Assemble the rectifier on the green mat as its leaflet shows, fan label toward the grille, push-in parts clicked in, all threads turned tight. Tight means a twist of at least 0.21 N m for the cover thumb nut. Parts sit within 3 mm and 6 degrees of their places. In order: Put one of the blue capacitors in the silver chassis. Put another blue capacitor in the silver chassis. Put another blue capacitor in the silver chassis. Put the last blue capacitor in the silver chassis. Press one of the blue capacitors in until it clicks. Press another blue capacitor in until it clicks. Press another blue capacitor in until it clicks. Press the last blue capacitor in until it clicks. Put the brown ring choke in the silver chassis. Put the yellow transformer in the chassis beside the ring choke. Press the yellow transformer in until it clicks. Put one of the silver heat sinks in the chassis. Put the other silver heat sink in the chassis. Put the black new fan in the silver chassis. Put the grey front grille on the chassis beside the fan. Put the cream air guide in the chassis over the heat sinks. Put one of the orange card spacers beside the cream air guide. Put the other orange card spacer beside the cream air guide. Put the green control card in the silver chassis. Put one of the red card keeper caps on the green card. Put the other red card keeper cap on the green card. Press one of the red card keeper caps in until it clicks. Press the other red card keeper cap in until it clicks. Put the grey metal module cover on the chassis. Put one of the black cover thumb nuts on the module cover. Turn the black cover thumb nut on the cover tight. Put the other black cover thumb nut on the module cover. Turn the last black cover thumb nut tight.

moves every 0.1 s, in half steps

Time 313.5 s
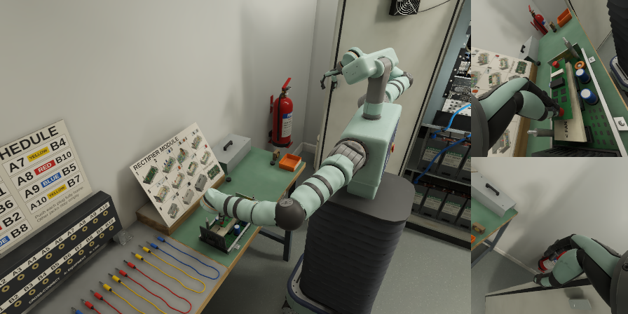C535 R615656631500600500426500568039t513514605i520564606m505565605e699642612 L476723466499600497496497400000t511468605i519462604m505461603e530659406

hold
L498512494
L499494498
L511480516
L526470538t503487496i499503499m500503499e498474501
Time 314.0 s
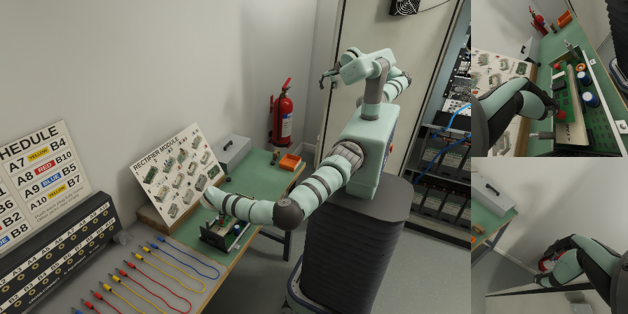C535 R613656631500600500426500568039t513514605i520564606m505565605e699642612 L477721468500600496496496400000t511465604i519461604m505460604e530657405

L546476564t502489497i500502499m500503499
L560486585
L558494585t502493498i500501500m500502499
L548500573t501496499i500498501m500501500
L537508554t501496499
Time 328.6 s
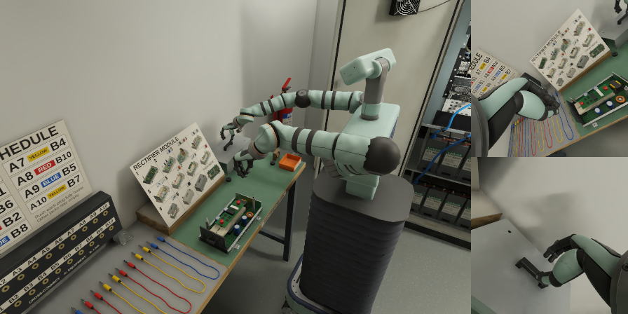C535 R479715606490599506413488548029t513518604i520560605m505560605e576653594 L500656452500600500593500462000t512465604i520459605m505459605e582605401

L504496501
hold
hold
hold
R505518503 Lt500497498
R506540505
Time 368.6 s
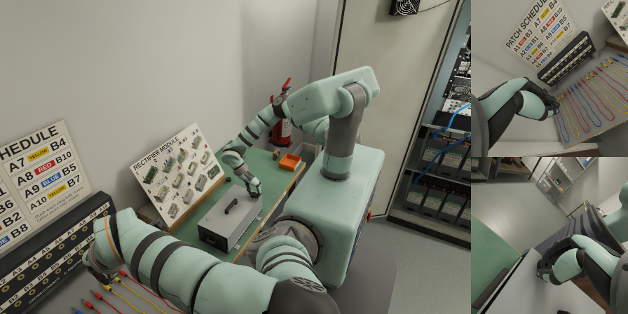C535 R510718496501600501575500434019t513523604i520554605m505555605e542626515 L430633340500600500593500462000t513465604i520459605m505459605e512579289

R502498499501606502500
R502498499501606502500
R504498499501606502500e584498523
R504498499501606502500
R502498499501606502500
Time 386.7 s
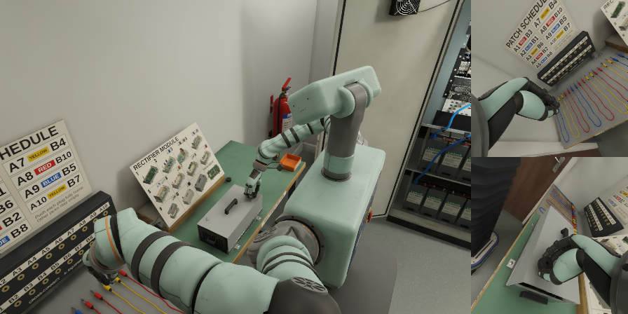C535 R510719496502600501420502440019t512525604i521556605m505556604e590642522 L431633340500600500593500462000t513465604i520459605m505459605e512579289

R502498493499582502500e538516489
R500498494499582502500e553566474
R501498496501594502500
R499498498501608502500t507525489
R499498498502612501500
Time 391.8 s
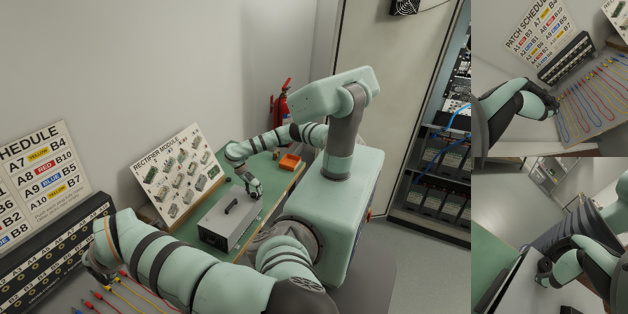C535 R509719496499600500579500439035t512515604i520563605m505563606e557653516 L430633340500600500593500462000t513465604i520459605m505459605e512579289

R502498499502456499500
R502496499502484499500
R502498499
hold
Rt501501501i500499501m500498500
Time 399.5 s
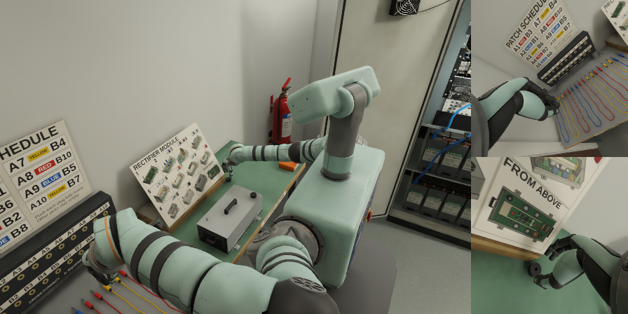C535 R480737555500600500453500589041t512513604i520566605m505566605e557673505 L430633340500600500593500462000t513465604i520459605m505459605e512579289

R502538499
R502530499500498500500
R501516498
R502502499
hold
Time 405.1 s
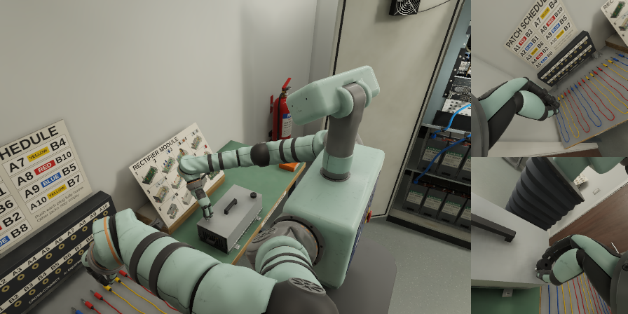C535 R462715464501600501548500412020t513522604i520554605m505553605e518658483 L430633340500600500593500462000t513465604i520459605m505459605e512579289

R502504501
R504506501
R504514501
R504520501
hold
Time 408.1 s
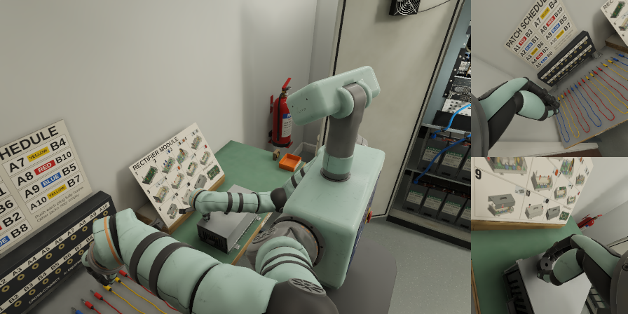C535 R461718465499600500506500600019t512522604i519554605m505553605e533688454 L430633340500600500593500462000t513465604i520459605m505459605e512579290

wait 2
Rt504520493i499490496m499489495
Rt501507498i500496499m500496498
Rt500499500i500501500m500501500
Rt500499500i499501500m501501500
R502498499t500499500i499502500m500502500
Rt500498500i500502500m500502500
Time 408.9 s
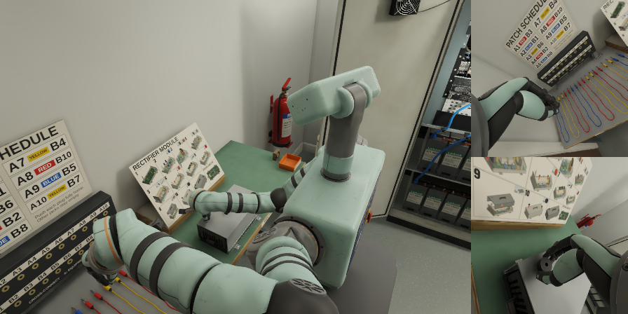C535 R461718464499600501506499600024t512520604i519557605m505555605e533688454 L430633340500600500593500462000t513465604i520459605m505459605e512579289

Rt500495500i500506500m500506500
Rt501495500i500507500m500509500
Ri500505500m500507500
Rt501499500m500503500
R504498501500496500500
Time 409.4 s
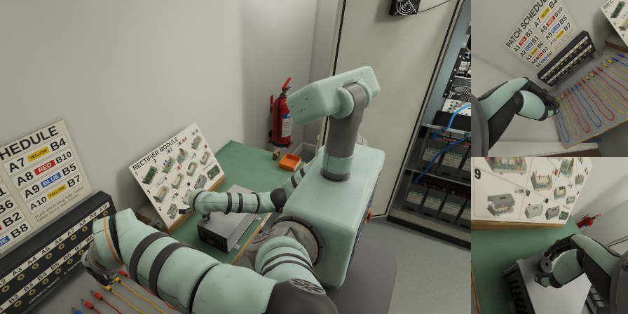C535 R461718464499600501505499600036t513515604i519563605m505564605e533688453 L430633340500600500593500462000t513465604i520459605m505459605e512579289

R502496501500474500500e510502547
R501496502500448500500
R502496501498422501500e532488616
R504496501498402499500
R507498502499394498500
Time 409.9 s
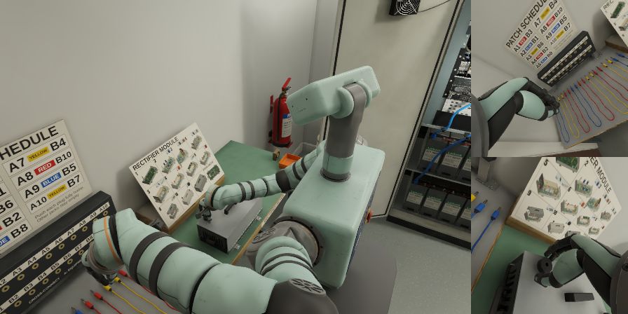C535 R461718464499600501443499582036t513515604i519563605m505563605e539686477 L430633340500600500593500462000t513465604i520459605m505459605e512579289

R504496501499394498500
R502494499499394498500
R502496499499394498500
R502496501498392499500
R504494501498392499500
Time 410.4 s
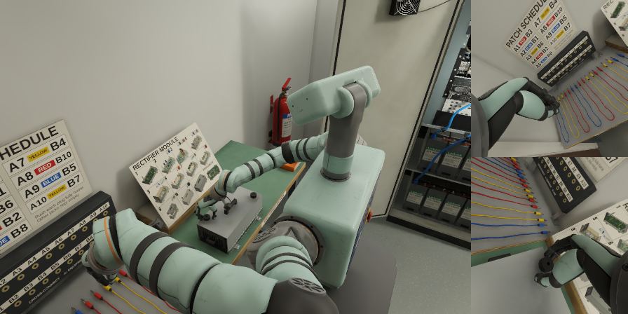C535 R462719464501600502400501496036t513515604i519563605m505563605e547670503 L430633340500600500593500462000t513465604i520459605m505459605e512579289

R503494503498392501500
R502494506496394501500
R500492506498396501500
R497492503498396501500
R498494499498394501500
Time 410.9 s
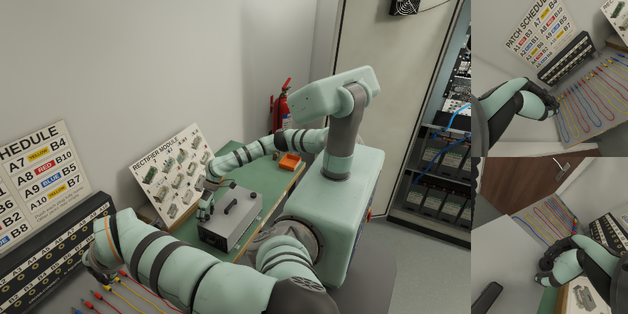C535 R462719465500600502441502419036t513515604i519563605m505563605e541658507 L430633340500600500593500462000t513465604i520459605m505459605e512579289

R499494498498392501500
R501494498498392501500
R501494498500396500500
R502496499502412499500
R502496499502434499500
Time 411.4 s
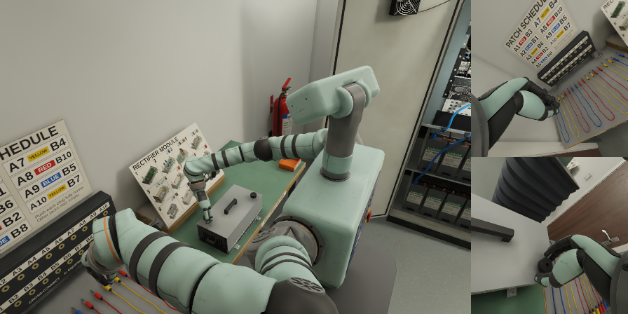C535 R461718465499600499538500408036t513515604i519563605m505563605e521656490 L430633340500600500593500462000t513465604i520459605m505459605e512579289

R502496501502462499500
hold
hold
hold
hold
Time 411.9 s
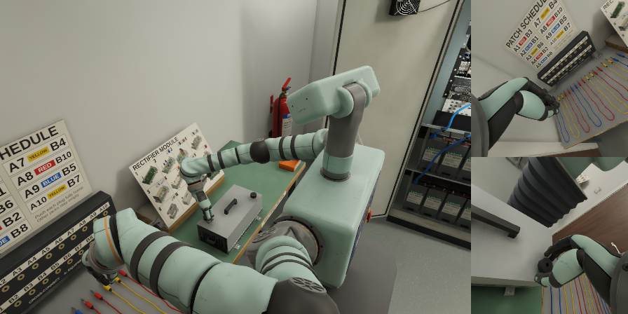C535 R462718465499600500548500412036t513515604i519563605m505563605e518655485 L430633340500600500593500462000t513465604i520459605m505459605e512579289

Rt500505500i501495500m500495500
hold
Rt500505500i500495500m500495500
Rt500504500i500495500m500495500
Rt500504500i500495500m500495500
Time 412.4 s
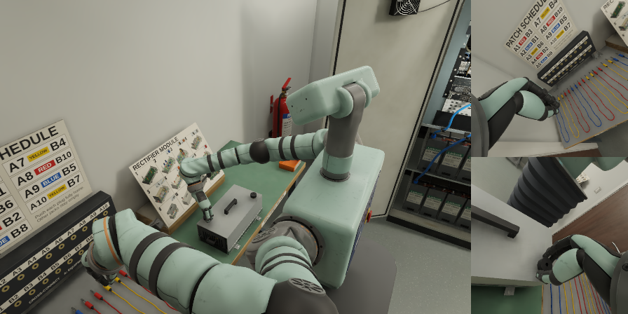C535 R461718465499600500548501412023t513521605i520556606m505557605e517655485 L430633340500600500593500462000t513465604i520459605m505459605e512579289

Rt500501500i500495500m501500500
Rt500505499i499497499m500498499
Rt501516496i499493498m500492497
Rt502524491i498489496m499488495
Rt501518494i499491497m500491496
R504496499500514500500t501518494i498489497m500489496
R504496499500540500500
R504496501500566500500i498490497
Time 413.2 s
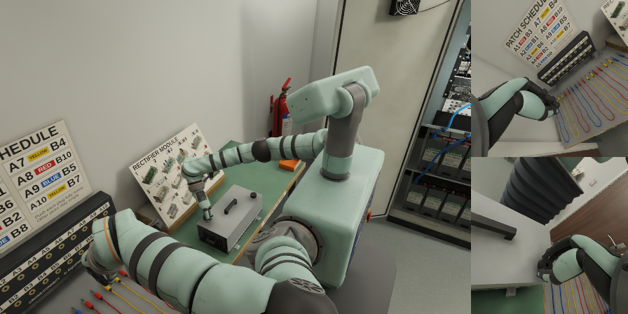C535 R462718465500600501535501406019t513523604i520554605m506556605e521656489 L430633340500600500593500462000t513465604i520459605m505459605e512579289

R502498501498590501500
R502498501499602502500t502520493m499489496e579512573
R502498501501606502500t503523492i498489496m499488495
R503498503500606500500t503525490i498487495m499486494
R503498503498606501500t503526489
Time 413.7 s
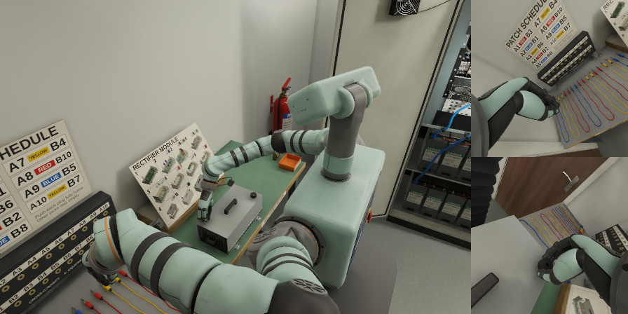C535 R462718464500600502454502411019t513524604i520554605m506556605e539657506 L430633340500600500593500462000t513465604i520459605m505459605e512579289

R503500503499604502500t503526490i498486495m499485494e539492526
R504498501499602502500
R504498501499602502500
R502498501501604502500
R503498503501608502500
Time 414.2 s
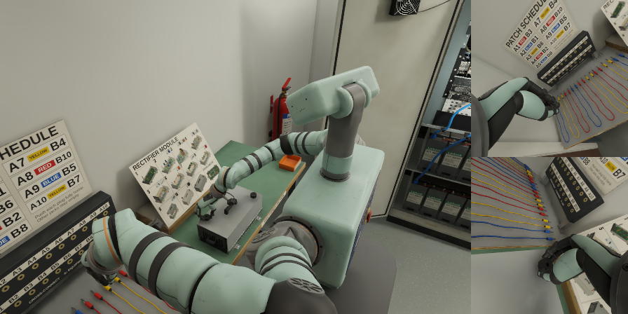C535 R462718464501600500400501498018t512525604i520554605m505556605e546664506 L430633340500600500593500462000t513465604i520459605m505459605e512579289

R503498503501608502500
R503498503502608499500
R503498503502608499500
R503498503502606499500
R503496503502606499500
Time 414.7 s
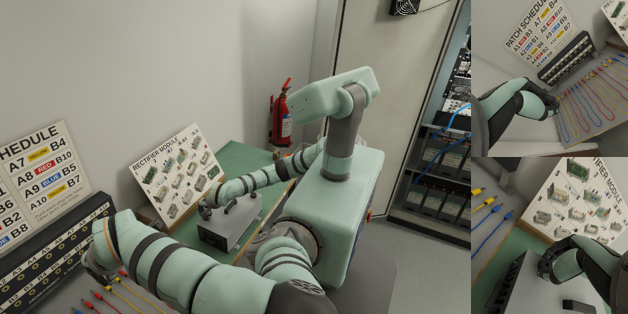C535 R461718464500600499445501584019t513524604i520554605m505556605e539681484 L430633340500600500593500462000t513465604i520459605m505459605e512579289

R505496503504598499500
R505498503504582499500e465514394
R506498500502556499500e471496436
R506498500502526499500
hold
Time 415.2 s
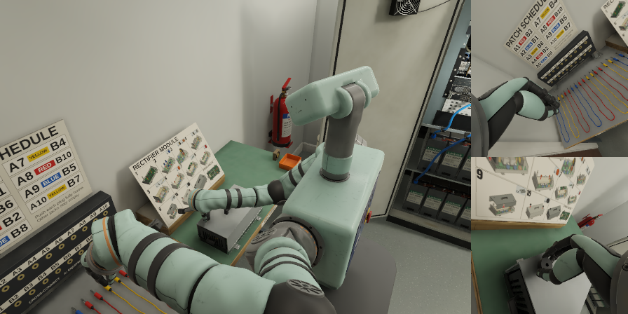C535 R461718464500600499505501600018t514524604i520554605m505555605e531686461 L430633340500600500593500462000t513465604i520459605m505459605e512579290

hold
hold
Rt501515495i499493498m500492497
Rt500501500i500499500m500499500
Rt500499500i500501500m500501500
Rt500499500i500502500m500501500
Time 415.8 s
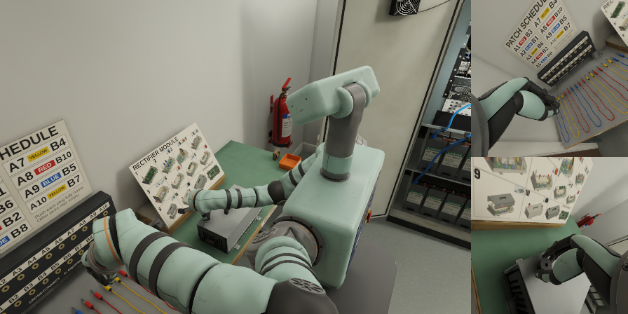C535 R461718464500600500506500600023t514521605i521555605m506556605e531686461 L430633340500600500593500462000t513465604i520459605m505459605e512579289

Rt500499500i500502500m500502500
Rt499498500i500502500m500503500
Rt499493500i499507500m500507500
Rt498494500m500505500
Rt499496500
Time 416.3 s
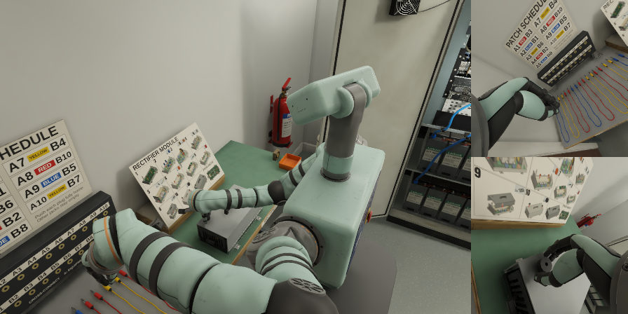C535 R461718464500600500506500600035t513515605i520563605m506563606e531686461 L430633340500600500593500462000t513465604i520459605m505459605e512579289

Rt499499500i500501500
R502496501500488500500t500501500
R502496501500464500500
R502496501500438500500e521484594
R504498501500414500500
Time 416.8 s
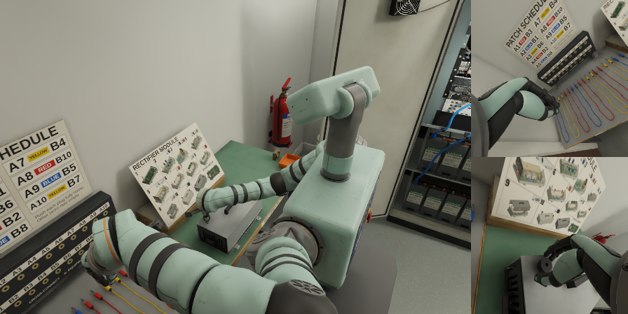C535 R461718464500600501472499596035t513516605i520563605m506563606e534684472 L430633340500600500593500462000t513465604i520459605m505459605e512579289

R505498503499400498500
R505498503498394499500
R504498501498394499500e536434602
R504496499498394501500
R502494499498394501500
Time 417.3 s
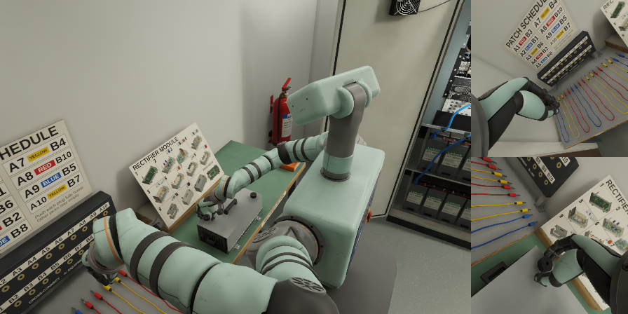C535 R462719464500600501404500529035t513516605i520563605m506563606e543669501 L430633340500600500593500462000t513465604i520459605m505459605e512579289

R502496501498394499500
R504496501498396499500
R502494501498400501500
R501494504498404501500
R497494505498406501500
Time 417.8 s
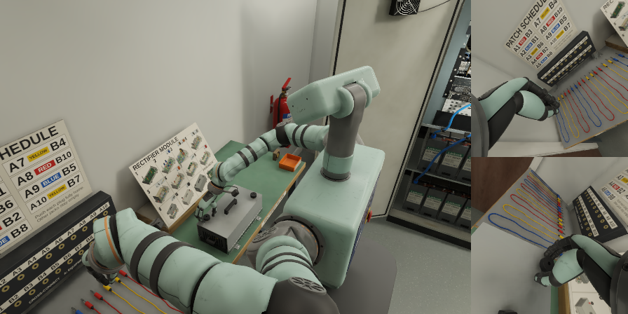C535 R462719465500600502421502439035t513516605i520563605m506563606e542652510 L430633340500600500593500462000t513465604i520459605m505459605e512579289

R497494503498406501500
R499494498498402501500
R501494498498396501500
R502494499498394501500
R501496498500398500500
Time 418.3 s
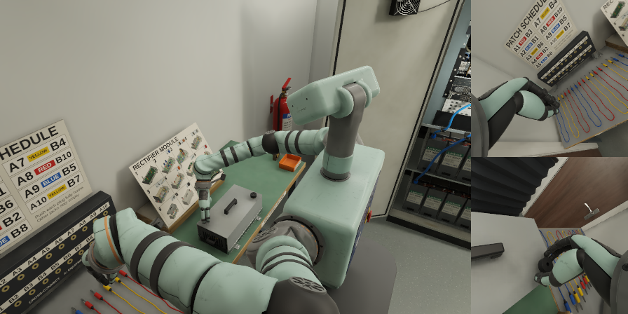C535 R462718465499600500505500400035t513516605i520563605m506563606e529655499 L430633340500600500593500462000t513465604i520459605m505459605e512579289

R501496498502414499500
R502496499502432499500
R502496501502462499500
R504498501502488499500
hold
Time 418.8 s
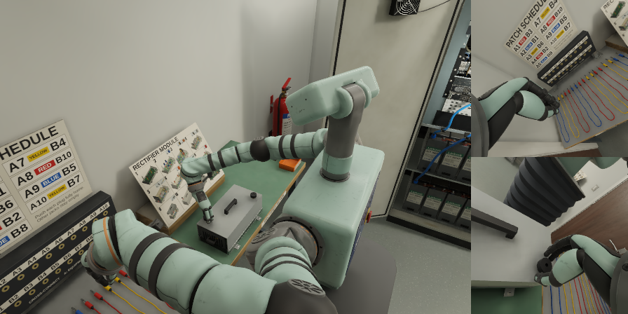C535 R462718464499600499545500411035t513516605i520563605m506563606e518654486 L430633340500600500593500462000t513465604i520459605m505459605e512579289

R504498501502500499500
R502496501t500504500i500497500m500497500
Rt500506500i500495500m500494500
Ri500495500
Rt500505500i500495500m500494500
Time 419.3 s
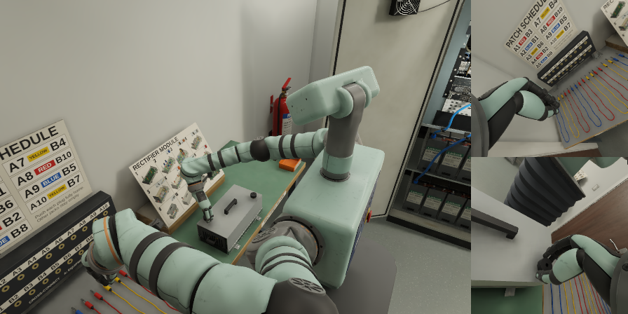C535 R462718464499600500545500411025t513521605i520558605m506558606e518654486 L430633340500600500593500462000t513465604i520458605m505459605e512579289

Rt500505500i500495500m500494500
Rt499500500i500495500m500499500
Rt500502499i500499500m500498499 Lt501497498
Rt501513496i499495498m499493497
Rt502523492i498490497m499488495
Rt503529488i498487495m499484493
R502498499500504500500t503527489
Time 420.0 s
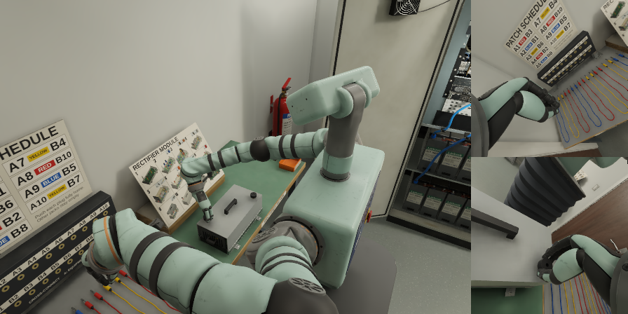C535 R462718465500600500545500411019t513524604i520554605m505556605e518654486 L430633340500600500593500462000t513465603i520459605m505459605e512579289

R502498499500528500500
R502496499501554502500
R504498501501578502500e560504570
R502498501498598501500
R502498501498604501500
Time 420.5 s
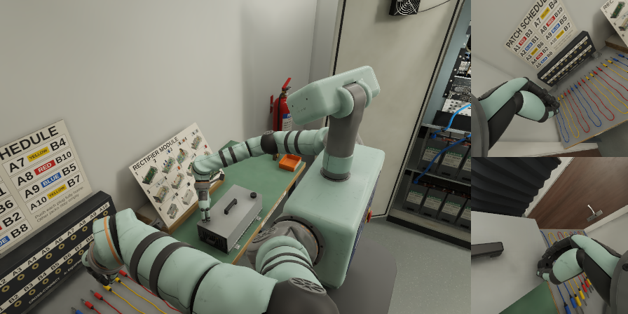C535 R462718464500600501489501401018t514524604i520554605m505556605e530655500 L430633340500600500593500462000t513465603i520459605m505459605e512579289

R503498503501604502500 Lt501496499
R503498503501600502500
R505498503498592501500
R504500501498588501500e523494516
R504500501498590501500t500526490i498487496
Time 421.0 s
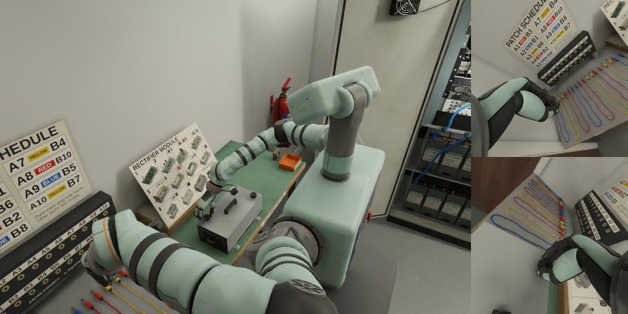C535 R462718464501600501415501448018t514524604i520554605m505556605e541650510 L430633340500600500593500462000t513465603i520458605m505459605e512579289

R504498501501594502500e521558488
R504498501501600502500
R503498503501606502500
R503498503502608501500
R503498503502608499500
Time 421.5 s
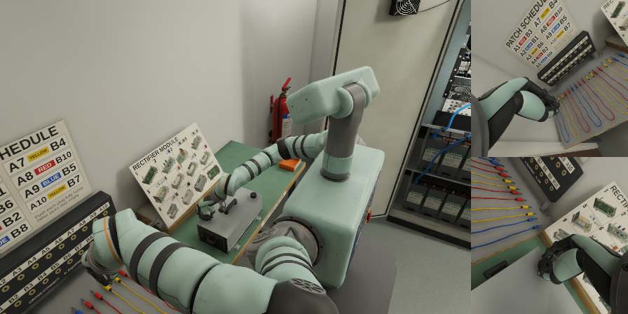C535 R462718464500600499408500539018t513525604i521554605m505557606e542667502 L430633340500600500593500462000t513465603i520458605m505459605e512579289

R503498503502608499500
R503498503504606499500
R505498503504606499500e461554386
R505498503502600499500
R505498503502584499500
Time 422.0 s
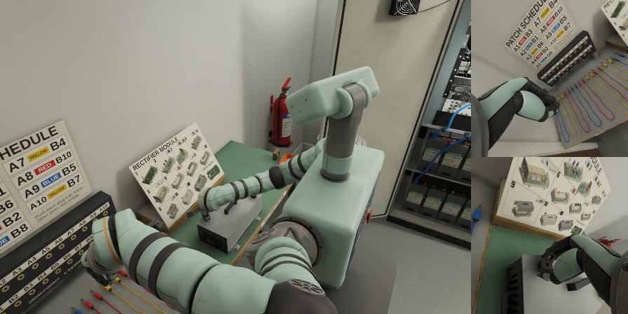C535 R461718464500600499483501598018t513524604i521553605m505556606e532682475 L430633340500600500593500462000t513465603i520458605m505459605e512579290

R506498500504560499500
R508498500504528499500
hold
hold
R506498500499500498500
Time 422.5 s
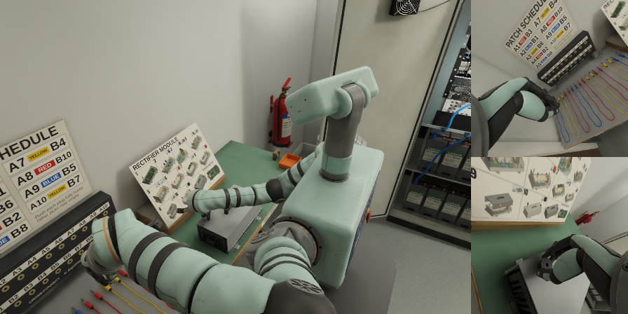C535 R461718464499600500510500600018t513524604i521553605m505556606e530685463 L430633340500600500593500462000t513465603i520458605m505459605e512579290

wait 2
Rt501517495i498492498m500490497 Lt501496499
Rt500503500i500499500m500498500
Rt500499500i500501500m500501500
Rt500499500i500501500m500501500
Rt499499499i500502499m500502499
Rt499498499i500502499m500502499
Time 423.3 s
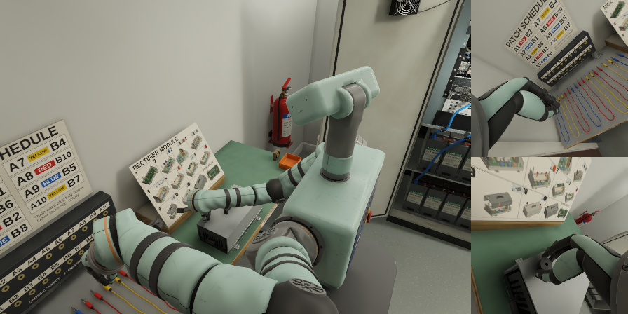C535 R461718464500600500510500599023t514521605i522556605m505558606e530685462 L430633340500600500593500462000t513464604i520458605m505459605e512579289

Rt499493500i499507500m500507500
Rt499493500i499508500m500505500
Rt499496500i499505500
Rt500499500
R502498501500490500500
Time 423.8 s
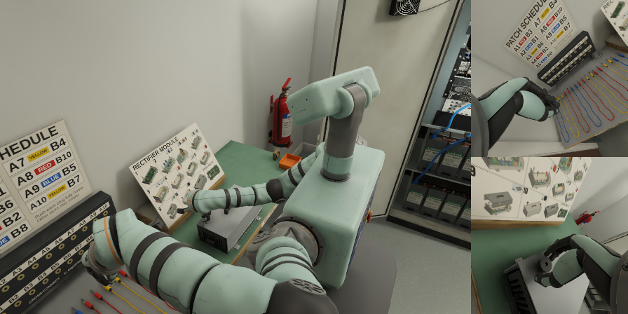C535 R461718464500600500510500600036t513515604i520564605m505564605e530685462 L430633340500600500593500462000t513464604i520458605m505459605e512579289

R502496501500466500500e515502537
R502496501501440502500
R504498501500418500500
R505498503499404498500
R504498501499398498500
